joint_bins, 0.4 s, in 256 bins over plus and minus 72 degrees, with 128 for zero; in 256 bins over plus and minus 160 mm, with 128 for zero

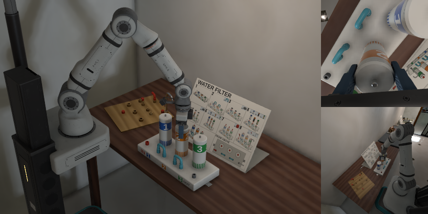R joints 42 30 117 1 34 7, 405 -305 163, 0 2 -100, 76 65 1, 59. Torso joints 538. Base. Camera -796 -1515 1375, 56 63 -54, 75 -67 0

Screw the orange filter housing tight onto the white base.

128 128 128 127 127 207 117 128 128 128 128
